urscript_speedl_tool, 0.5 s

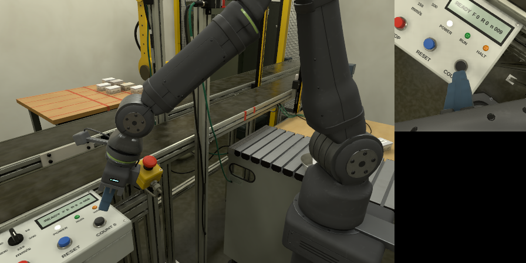R -206 389 479, -39 92 -4, -12 0 99, 0. Camera 561, 0 41 91, 100 0 0

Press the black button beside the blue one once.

speedl(in_tool([0.007, -0.003, 0.034, 0.00, 0.00, 0.00]), a=5)
rq_move(255)
